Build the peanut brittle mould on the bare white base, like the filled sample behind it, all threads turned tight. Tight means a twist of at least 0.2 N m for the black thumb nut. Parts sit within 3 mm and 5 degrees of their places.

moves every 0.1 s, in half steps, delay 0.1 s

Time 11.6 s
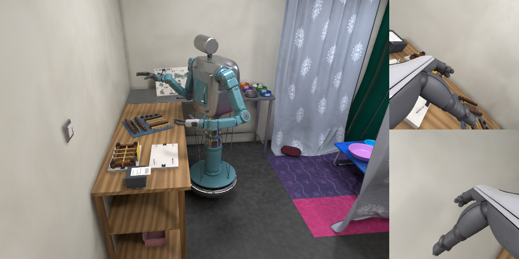C528 R383655778425493434435489575096t515488623i521606624m504606625e477712824 L470696660442504582581497558096t515512623i521394624m504394625e576703677

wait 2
L496506499501498496500
L488514499502498492500e494502500
L482522500503496486500e487506501
L474530498503492480500e485506500
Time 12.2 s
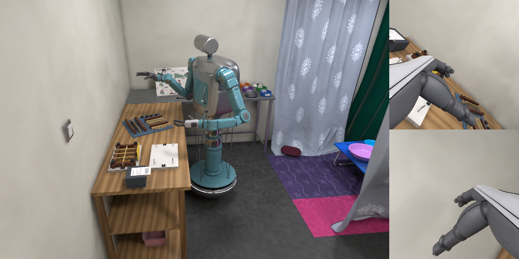C528 R383655778425493434435489575096t515488623i521606624m504606625e477712824 L469697660442505581581495559096t515512623i521394624m504394625e575703677

L468538496504488476500e484506500
L463542493504486474500e480506499
L459546490504482474500e475508500
L454546484502478474500e471508499
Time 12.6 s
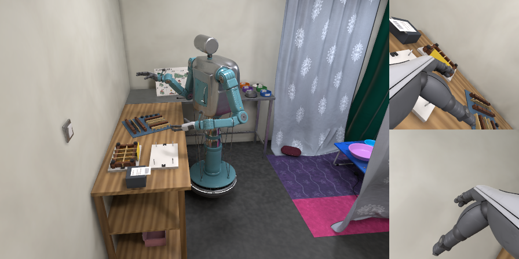C528 R383655778425493434435489575096t515488623i521606624m504606625e477712824 L462706659436513576573479565096t515512623i521394624m504394625e572705677

L451544482500476473500e466508496
L445540480496476474500
L442536477492478473500
L437530472486480472500e437500480
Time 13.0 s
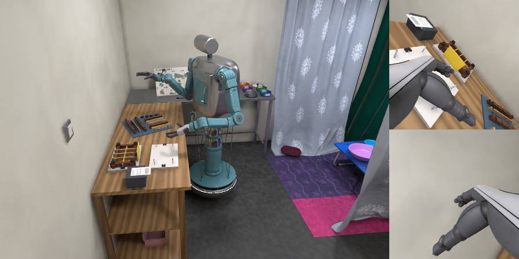C528 R383655778425493434435489575096t515488623i521606624m504606625e477712824 L451715654428526565557467576096t515512623i521394624m504394625e564707676

L433526465479482470500e427494471
L431516456473482467500e419488467
L435506447469478466500e414482466
L442490436467476469500e418474467
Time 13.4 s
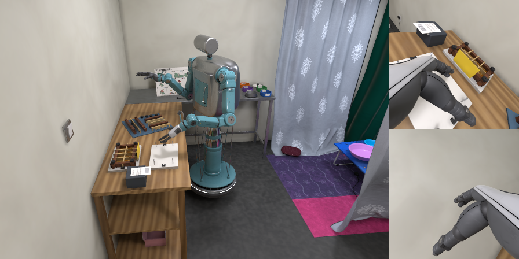C528 R383655778425493434435489575096t515488623i521606624m504606625e477712824 L437721646429550550539469587096t515512623i521394624m504394625e550706671

L452478430466474473500e423470470
L462464431467472477500e430468474
L471458435469472482500e442468477
L479454443472474489500e453472482
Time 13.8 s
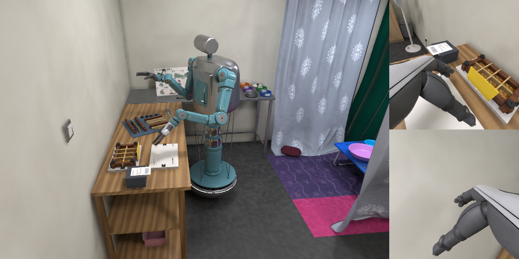C528 R383655778425493434435489575096t515488623i521606624m504606625e477712824 L428716631434571523517485597096t515512623i521394624m504394625e533700664

L485458453477478492500e464476487
L490468467483484496500e474482489
L495480480490492498500
L498492491496496499500
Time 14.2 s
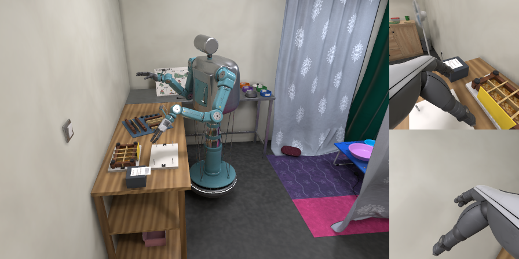C528 R383656778425493434435489575096t515488623i521606624m504606625e477712824 L425709621436577503503499600096t515512623i521394624m504394625e525694661

hold
hold
hold
L500516500t500496501i500505501m500505500
L500532500t500490501i500510501m500511500
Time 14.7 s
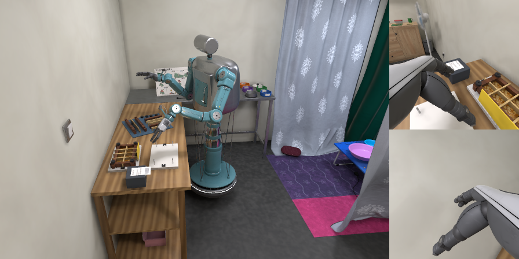C528 R383655778425493434435489575096t515488623i521606624m504606625e477712824 L425708621436577501502500600096t515512623i521394624m504394625e524694661

L501550502t500489501i500512501m500512500
L501556502t500488500i500512500m500512500
L500548502t500488500i500511500m500512500
L500532500t500488500i500511500m500512500
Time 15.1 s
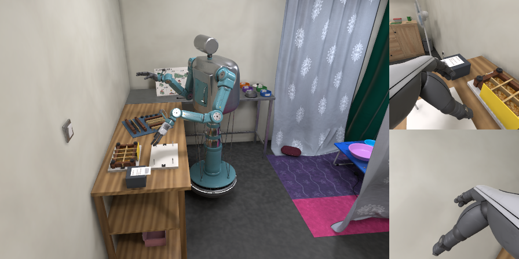C528 R383655778425493434435489575096t515488623i521606624m504606625e477712824 L425717621436577501502500600079t515501624i521407626m504406625e526696663

L500518500t500487500i500512500m500512500
Lt500488500i500511500m500512500
Lt500489500i500512500m500512500
Lt500490500i500512500m500512500
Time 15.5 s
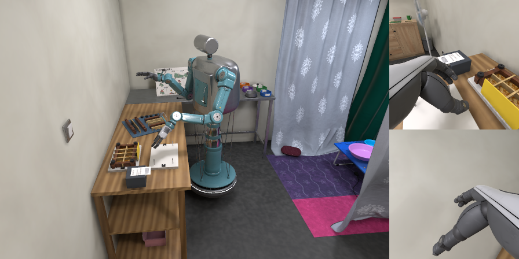C528 R383655778425493434435489575096t515488623i521606624m504606625e477712824 L425722621436577501502500600050t515486624i521421626m504421625e526697664

Lt500491500i500506500m500505500
Lt500497500i500505500m500505500
Lt500497500 B500501497
Lt500498499i500504499 B500504491
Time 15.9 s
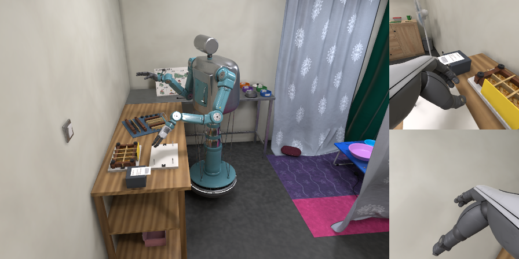C528 R383655778425493434435489575096t515488623i521606624m504606625e477712824 L425721621436577501502500600030t515476624i521431626m504431625e526697664

Lt501487497i500509498m500505499 B499508481
Lt500498500i500502500m500501500 B498511471
Lt500492499i500504499m500503499 B498515462
Lt499505501i500495501m500498500 B498518454
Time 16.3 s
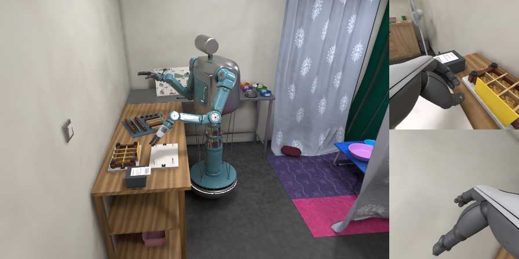C528 R386655783422493438439489578096t515488623i521606624m504606625e482712824 L419721624436577505507500600017t516468623i521438624m504435625e522697662

B498522447
B498525440
B498527434
B498528428
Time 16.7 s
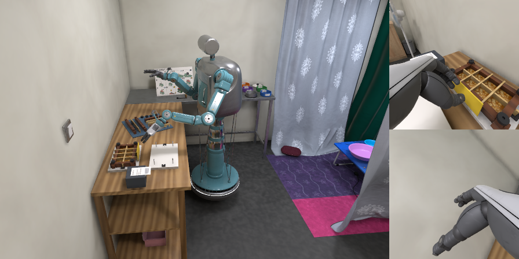C528 R394655796414493449450489586096t515488623i521606624m504606625e496712824 L405721634437577513520500598023t515472624i521434625m504434625e511697657

B498530424
B498531421
B498532420
B498533419
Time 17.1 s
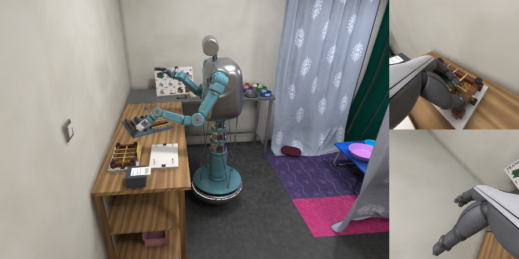C528 R413655817404493472473489596096t515488623i521606624m504606625e517712819 L384721657443577528544500590025t515473624i521434625m504433625e494697654

B498533420
B498531421
B498530424
B498529428
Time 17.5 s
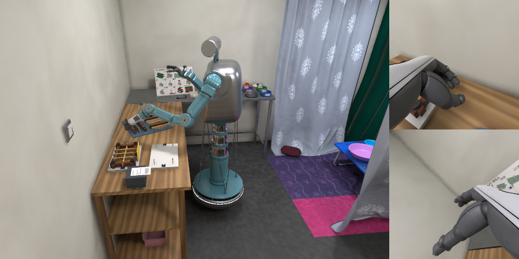C528 R436655832400493496497489599096t515488623i521606624m504606625e537712809 L369721684451577542565500576025t515473624i521434625m504433625e475697654

B498527433
B498524438
B498522445
B498519453
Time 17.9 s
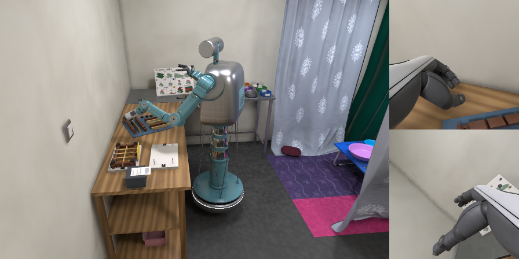C528 R458655840402493517517489598096t515488623i521606624m504606625e552712796 L361721709461577551579500561025t515473624i521434625m504433625e459697658

B498516461
B499512469
B499508479
B499504489
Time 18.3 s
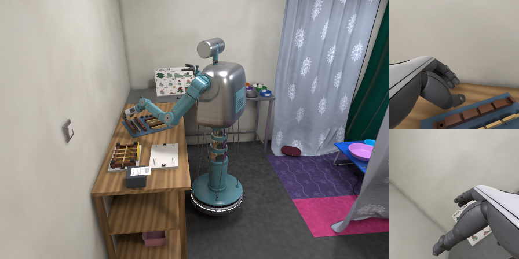C528 R472655842404493529529489595096t515488623i521606624m504606625e560712787 L360721725467577555586500551025t515473624i521434625m504433625e450697662

hold
hold
hold
hold
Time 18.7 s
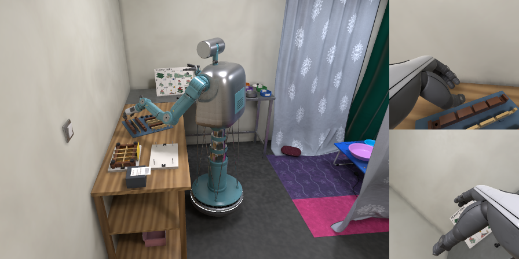C528 R474655843405493531531489594096t515488623i521606624m504606625e561712786 L360721727468577556587500549025t515473624i521434625m504433625e449697662

hold
L499512506
L499526512
L499544522500502500500
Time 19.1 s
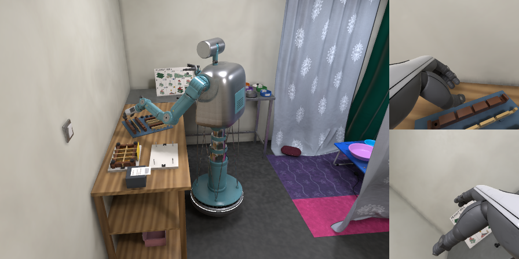C528 R474655843405493531531489594096t515488623i521606624m504606625e561712786 L360723728468577556587500549025t515473624i521434625m504433625e449697663

L498556526
L497568528500502500500
L498572526
L500568518
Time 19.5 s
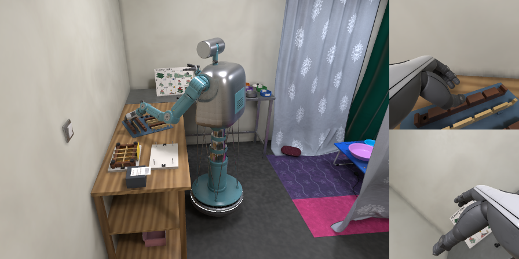C528 R474655843405493531531489594096t515488623i521606624m504606625e561712786 L359735733469577556588500548025t515473624i521434625m504433625e450698668

L500558508
L500544500
L500528498
L500514498
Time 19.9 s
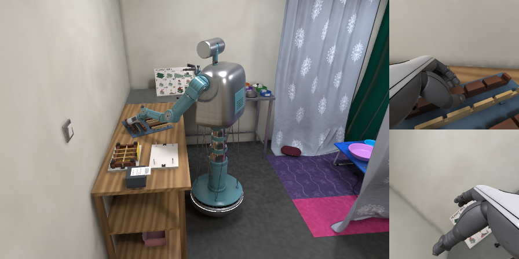C528 R474655843405493531531489594096t515488623i521606624m504606625e561712786 L359746735469577556588500548025t515473624i521434625m504433625e451698674

hold
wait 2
Lt500496500i500505500m500504500
hold
Li500505500m500504500
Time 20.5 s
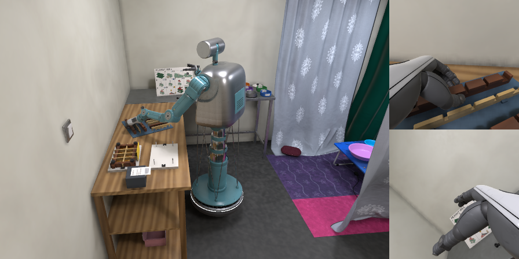C528 R474655843405493531531489594096t515488623i521606624m504606625e561712786 L359747735469577556588500548024t515473624i521434625m504434625e451698674

Lt500497500i500505500m500505500
Lt500502500i500501500
Lt500501500i500502499m500499500
Lt501492498i500506498m500501499
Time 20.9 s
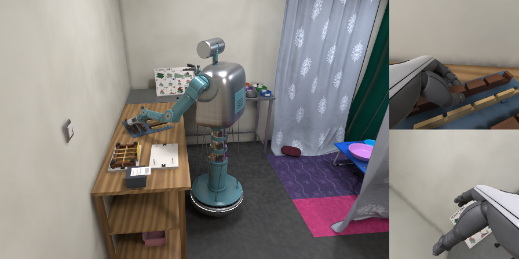C528 R474655843405493531531489594096t515488623i521606624m504606625e561712786 L359747735469577556588500548018t515472624i521439626m504439625e451698674

L500498500t502482495i499511496m500503498
L500484500t502477492i499514495m500507497
L500464500t502479493e494498482
L506440491500502502500
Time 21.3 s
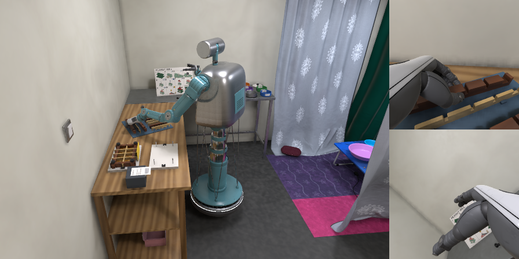C528 R474655843405493531531489594096t515488623i521606624m504606625e561712786 L359745735469577556588500548015t515469624i521440625m504439625e451699674

L518426478500504500500i499515495
L539438452500506500500
L559456430500508500500
L570476419500510500500e541514387
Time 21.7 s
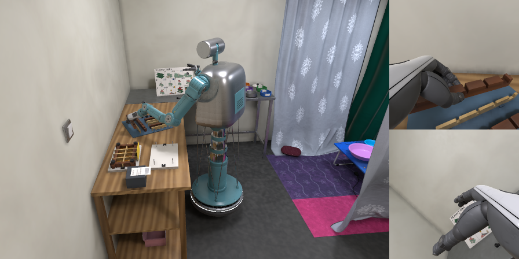C528 R474655843405493531531489594096t515488623i521606624m504606625e561712786 L365733728471577557589500546015t514469624i520440625m504439625e452700663

L573484415502510500500e544502381
L573488413500510500500
L572488411500510500500
L571490413500510500500
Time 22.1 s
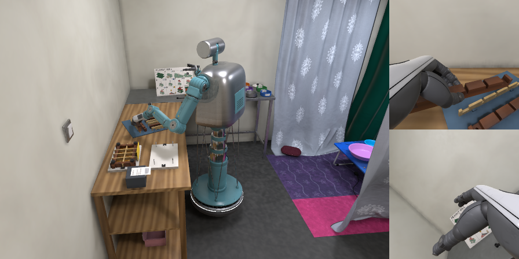C528 R474655843405493531531489594096t515488623i521606624m504606625e561712786 L380729711474577559592501539015t514469624i520440625m504439625e462702640

L573490413500510498500
L573488413500510498500e555444388
L573488413500510500500
L571490413500510500500
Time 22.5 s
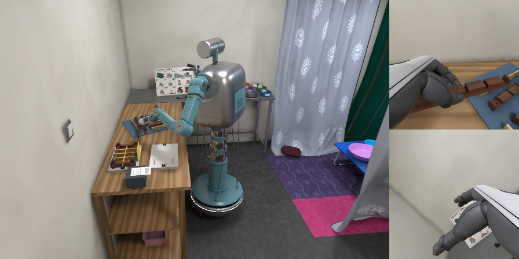C528 R474655843405493531531489594096t515488623i521606624m504606625e561712786 L395727693479577560594500533015t514469624i520440625m504439625e473694617

L571488413500510500500
L573488413500512500500
L573488415500512500500
L573490415500510500500
